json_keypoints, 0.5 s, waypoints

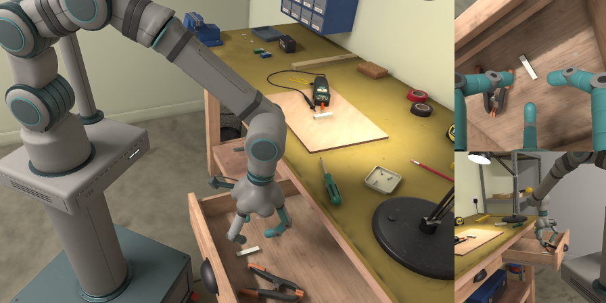R 566 56 89, -5 -3 -100, 27 96 -4, 59, tips 0 -39 169, 34 20 169, -34 19 169. Camera 746 -470 765, -34 72 -61, 90 43 0
{"arm": {"points": [571.5, 59.2, 209.0, 555.6, 18.4, 90.6, 576.6, 94.0, 87.8], "thumb": [0.0, -38.8, 168.8], "index": [34.1, 19.6, 169.0], "middle": [-33.9, 19.3, 168.7]}}

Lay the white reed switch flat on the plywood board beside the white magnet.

{"arm": {"points": [574.7, 63.4, 189.4, 558.6, 19.6, 72.0, 578.7, 95.4, 67.3], "thumb": [0.0, -39.2, 169.5], "index": [33.7, 20.0, 168.7], "middle": [-34.0, 19.2, 168.8]}}
